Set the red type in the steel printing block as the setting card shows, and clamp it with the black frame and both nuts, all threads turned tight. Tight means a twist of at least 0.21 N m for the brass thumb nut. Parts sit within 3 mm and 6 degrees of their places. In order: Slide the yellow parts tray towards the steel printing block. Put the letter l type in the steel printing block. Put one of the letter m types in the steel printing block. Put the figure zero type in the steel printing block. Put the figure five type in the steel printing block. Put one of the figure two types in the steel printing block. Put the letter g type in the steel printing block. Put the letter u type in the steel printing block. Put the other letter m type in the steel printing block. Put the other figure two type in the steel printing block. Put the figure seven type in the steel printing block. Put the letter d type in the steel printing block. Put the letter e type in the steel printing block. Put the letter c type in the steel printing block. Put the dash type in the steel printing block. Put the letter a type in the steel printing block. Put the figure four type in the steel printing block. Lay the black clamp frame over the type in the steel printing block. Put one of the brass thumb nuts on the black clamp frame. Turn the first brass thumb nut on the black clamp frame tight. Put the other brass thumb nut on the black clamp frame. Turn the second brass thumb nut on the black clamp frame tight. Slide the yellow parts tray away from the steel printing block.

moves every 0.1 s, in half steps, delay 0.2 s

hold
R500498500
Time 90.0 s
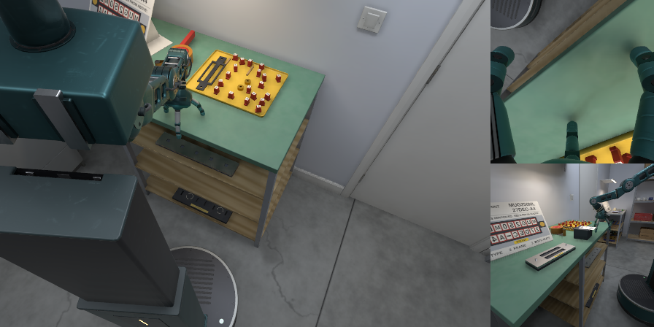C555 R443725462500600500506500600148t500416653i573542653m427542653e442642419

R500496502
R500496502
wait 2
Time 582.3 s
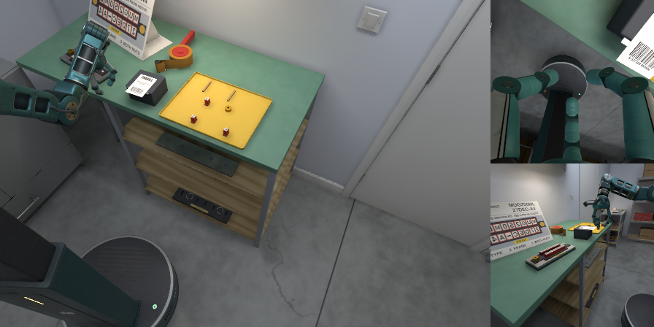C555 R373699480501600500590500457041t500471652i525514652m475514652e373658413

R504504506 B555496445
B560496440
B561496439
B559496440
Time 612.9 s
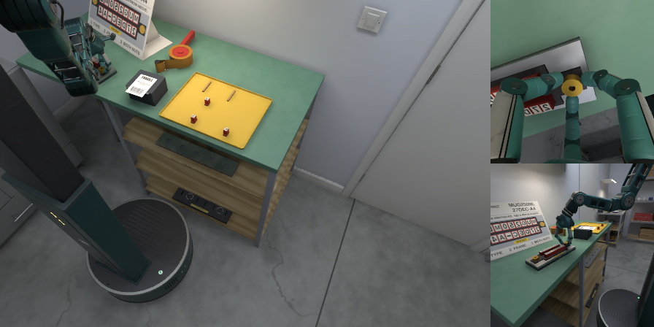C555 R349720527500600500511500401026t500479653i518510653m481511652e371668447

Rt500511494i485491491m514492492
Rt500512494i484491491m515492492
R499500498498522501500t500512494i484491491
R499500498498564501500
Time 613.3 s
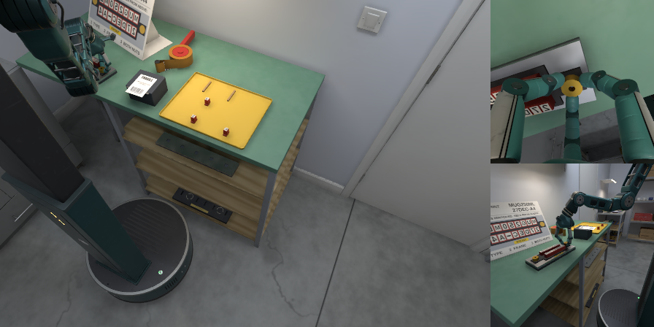C555 R349720527500600500511500401022t500480651i516509652m483510651e371668447

R499500498500594500500t500513495i484490491m515491492
R499498498499604498500t500513494i483490490m516491491
R499498498499604498500
R500500500499604498500
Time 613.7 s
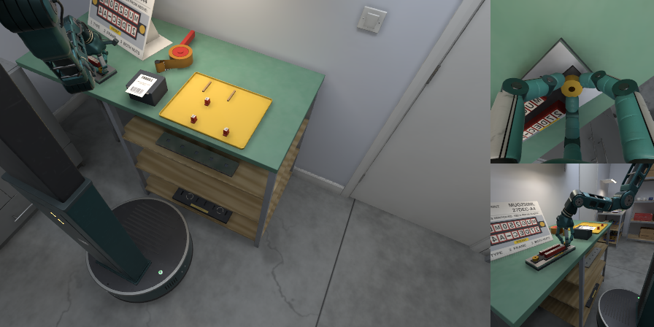C555 R349720527499600499452499412022t500480652i516509652m483510651e367665451

R500498500499604498500
R500498500499602498500
R500500500500602500500
R500498500500604500500
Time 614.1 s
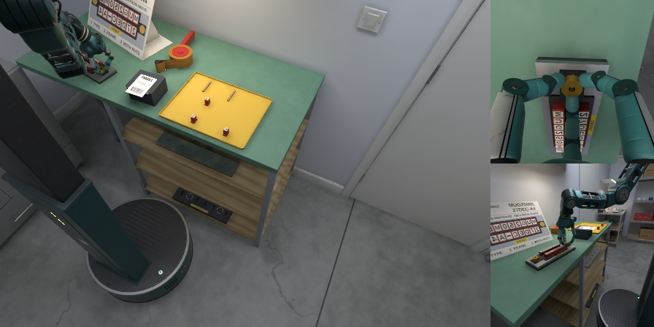C555 R349721527500600500404500472022t500480651i516509652m483510651e360657462

R500498500498604501500
R500500500498602501500
R502498499499578498500
R502498499499538498500
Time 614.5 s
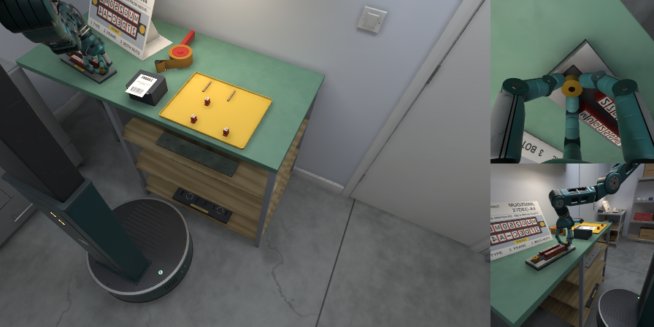C555 R349721527500600500416500554022t500480651i516509652m483510651e357643477

hold
hold
hold
hold
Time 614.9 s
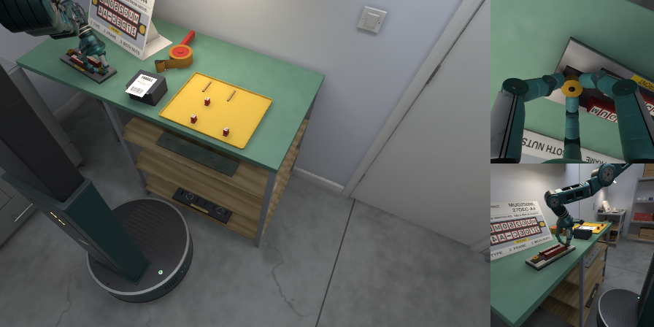C555 R349720527500600500422500562022t500481651i516509652m483510651e357639480

Rt500507497i491495496m508495496
Rt500499500i499500500m501500500
Ri501500500m499500500
Rt500499500i501501500m499501500
Rt500498500i501501500m499501500
Rt500497500i502501500m498501500
Ri502501499m498501499
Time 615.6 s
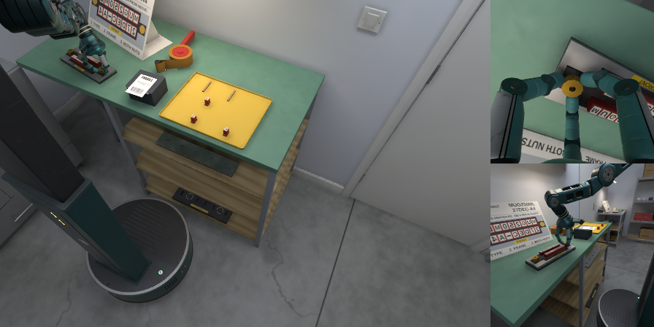C555 R349720527500600500421500562028t500478652i519511652m481511652e357639480

hold
Rt500498500i503502500m498501500
Rm498501501
R500500500500476500500t500498501
R500500500501436502500
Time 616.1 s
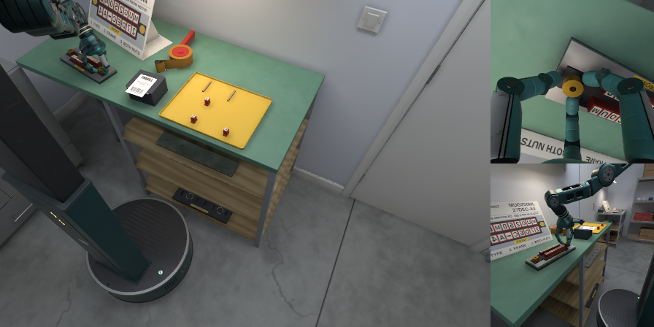C555 R349720527500600500421500562034t500475652i522513652m478513652e357639480

R499500498500408500500
R499500498500398500500
R499500498500396500500
R501500497502396499500
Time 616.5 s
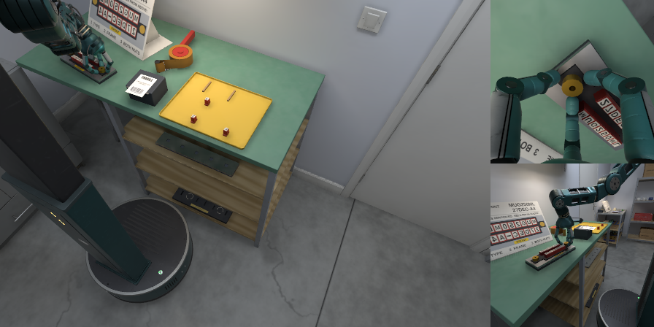C555 R349720527499600499400499495036t500474653i522513652m478513652e358651469

R501502497502398499500m498501501
R502502499500398500500
R500500500500396500500m499500500
R499502498501396502500
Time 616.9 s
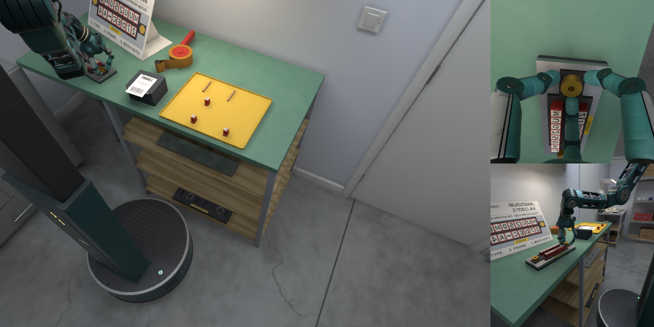C555 R349720527500600499433499426036t500474653i522513652m478513652e363662456

R502502499501398502500
R502500499501398502500
R501500502503420501500
R501500502503462501500
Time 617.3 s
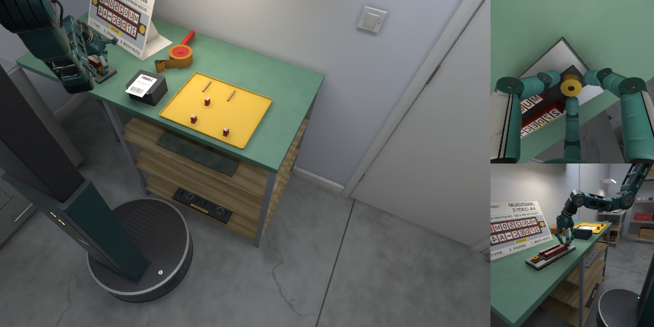C555 R349720527500600499495499400036t500474653i522513652m477513652e370667448

hold
hold
Rt500503500i499499500m502499500
Rt500505500i497498500m504498500
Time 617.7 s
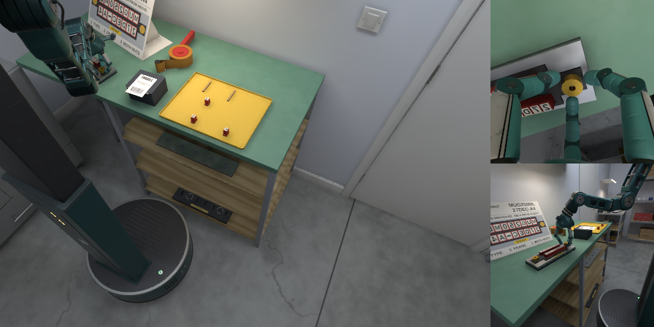C555 R349720527500600500512500401036t500474653i522513652m477513652e371668447

Rt500505500
Rt500505500i497498500m504498500
Ri497498500m504498500
Rt500500499i497498500m504498500
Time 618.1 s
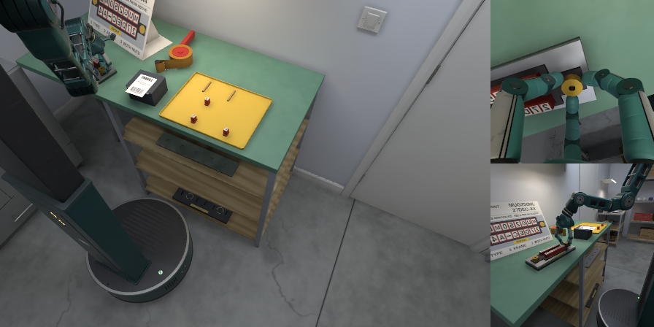C555 R349720527499600500512500401028t500479653i520511652m481511652e372668447

Rt500504498i497498499m504498498
Rt500510495i490494495m510494494
Rt500516493i484491491m516491490
Rt500516493i484490490m517490490
R502498499499506498500
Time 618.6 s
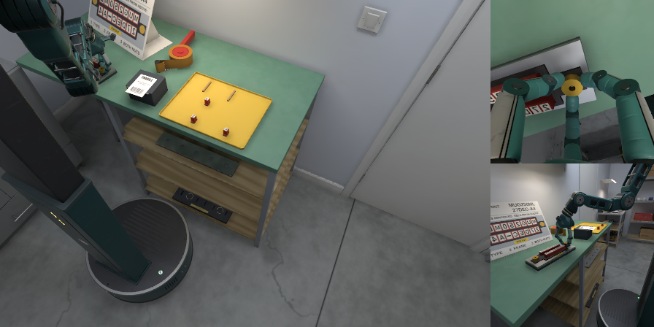C555 R349720527499600500511500401022t500481652i517510651m483510651e372668447

R501500497499544498500
R501500497498582501500
R501500497500600500500i485491492
R499500498499604498500
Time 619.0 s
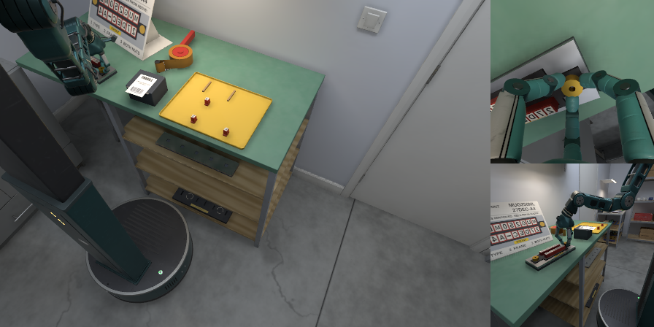C555 R349720527499600499480499402022t500481652i516509651m483510651e369667448

R499500498499604498500
R499500498499604498500
R499500498499604498500
R499500498498602501500
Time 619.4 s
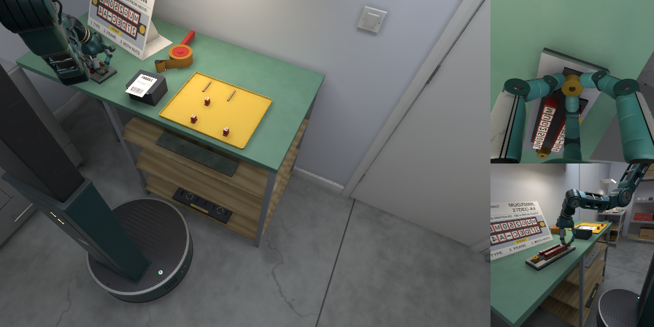C555 R349721527499600500416500445022t500481652i517510651m483510651e362661458

R500498500498602501500
R500498500498602501500
R500500500499602498500
R500500500499596498500
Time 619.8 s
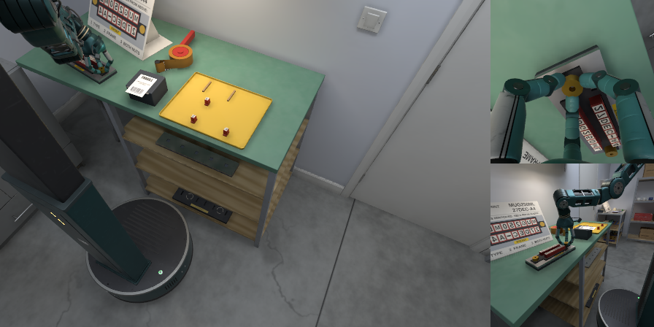C555 R349721527499600500402499520022t500481652i517510651m483510651e358649471

R501498497500560500500
R501498497498522501500
hold
Ri484490491m516490491
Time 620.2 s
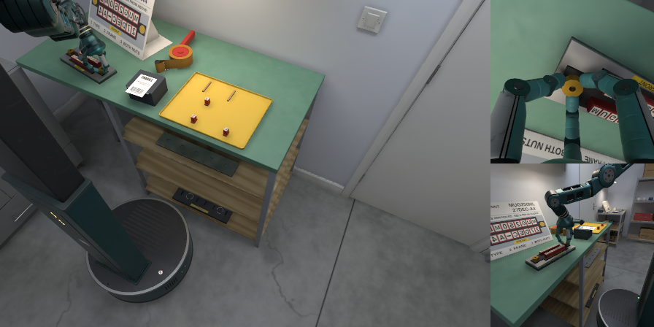C555 R349721527500600500422500562022t500481652i517510651m483510651e357639480

Rt500511496i488492494m512492494
Rt500504498i496497498m504497498
Rt500499500i501500500m500500499
R500500500t500499500i501501500m499500500
Rt500498500i501501500m499501500
Rt500498500i502501500m499501500
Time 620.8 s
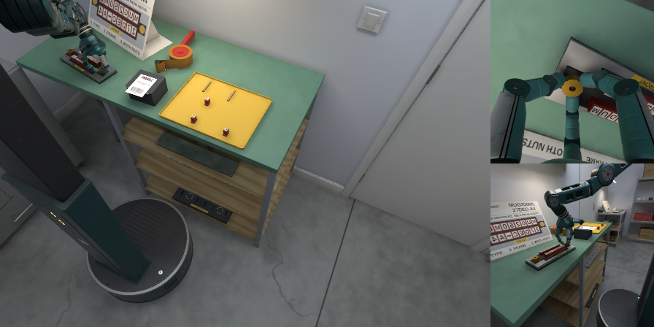C555 R349720527500600499422500562025t500480652i518510652m482511652e357638481

Rt500496500i503502500m497502500
Ri502501500
Rt500497500
Rt500498500i501501500
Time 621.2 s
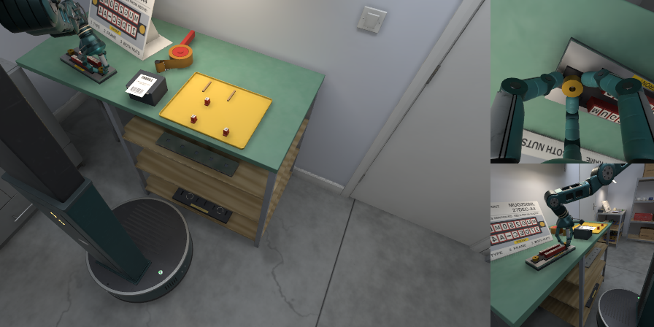C555 R349720527500600499422500562032t500476652i521512652m479512652e357638481

R500500500500492500500i502501501m499501501
R500500500501456502500t500499500
R500500500501418502500
R501500497502400499500
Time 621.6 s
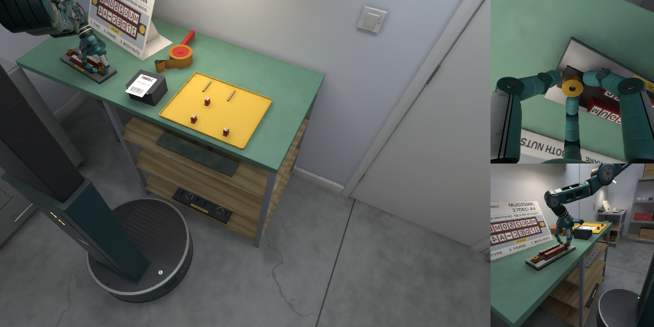C555 R349721528499600500414500550036t500474652i522513652m477513653e357642478

R499500498502398499500
R499500498502398499500
R502500499500396500500
R502502499500396500500
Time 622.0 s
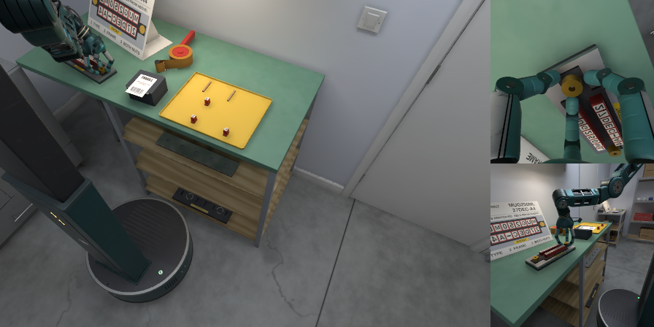C555 R349720527499600500401499486035t500474652i523513653m478513653e360656464

R500502500502398499500
R499502498502398499500
R499500498501396502500m498501500
R501500497501396502500
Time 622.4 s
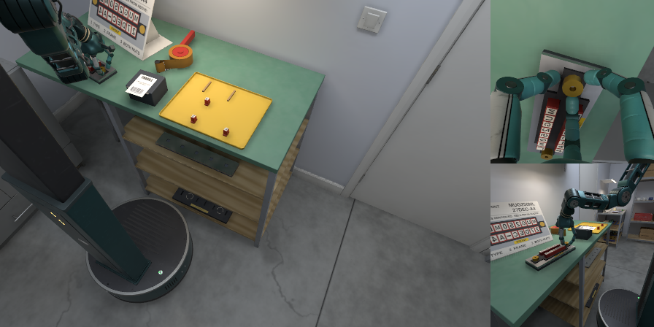C555 R349721527500600499448500414036t500474652i523513653m478513653e366665452

R502500499501404502500
R501500502501442502500
R501500502503480501500
hold
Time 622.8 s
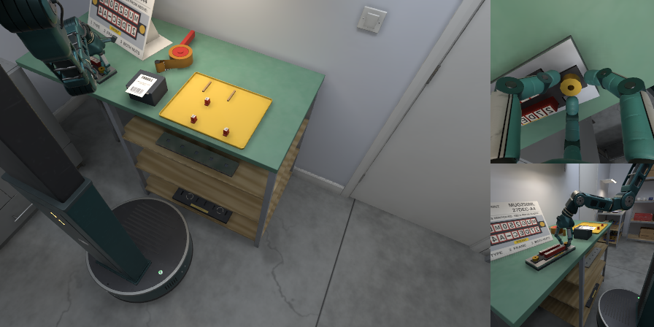C555 R349720527500600500508500400036t500474652i523513653m477513652e371667447

hold
Rt500503500i497498500m502499500
Rt500505500i495497500m504498500
R502500499497500499500t500505500m504498500
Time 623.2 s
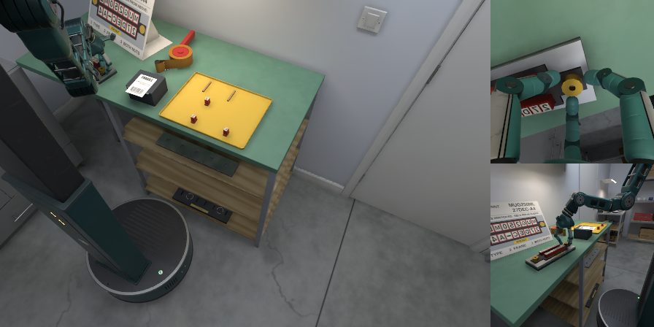C555 R349720527500600501512501401035t500474652i522513653m477513652e372668447

Rt500505500i496498500m504498500
Rt500500499m504498500
Rt500505498i493496497m506497498
Rt500511495i486492492m512493493
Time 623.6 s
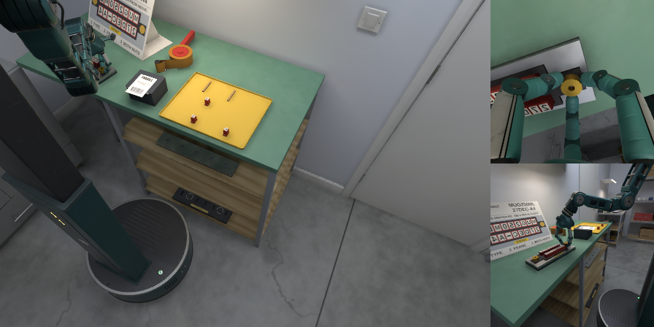C555 R349720527500600499512499401026t500478652i518510653m482510653e371667447

R500500500t500516493i481489489m517490490
R500500500500508500500
R500500500500544500500t500512495i485491492m513493493
R499500498500582500500t500509496i488493494m510494495
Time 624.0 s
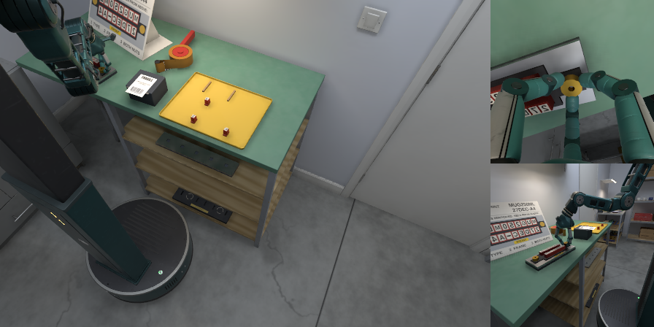C555 R349721527500600499510499400022t500480652i516509652m483510651e371667447

R499500498500600500500t500510496i488492493m511493494
R500500500500604500500t500512495i486491492m513492493
R500500500499604498500t500514494i484490491m515491492
R500500500499604498500i483490490m516491491
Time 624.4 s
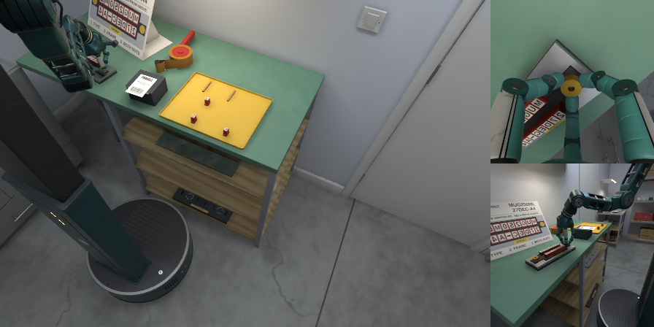C555 R349721527499600500444499417022t500480652i516509652m483510651e366664452

R500500500500602500500
R500500500500602500500
R500500500498604501500
R500500500497604499500
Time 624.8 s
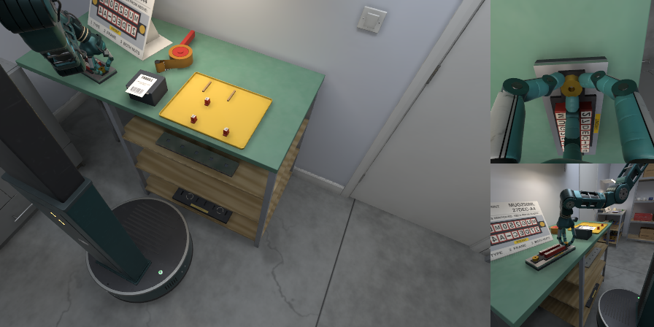C555 R349721527499600501402499481022t500480652i516509652m483510651e359656464

R501500502497602499500
R502498499500594500500
R504498498500560500500
hold
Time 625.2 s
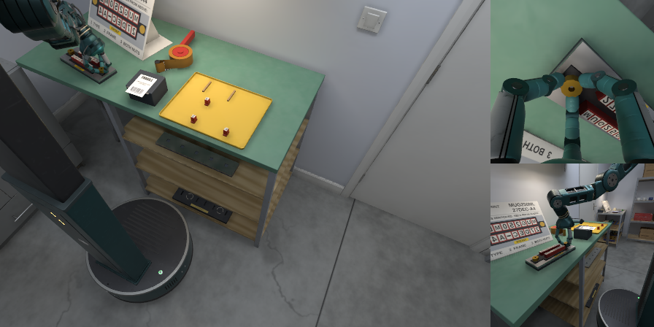C555 R349721527500600500416500554022t500480652i516509652m483510651e357642478

hold
hold
Rt500507497i491494496m508495496
R502498499t500499500i499500500m501500500
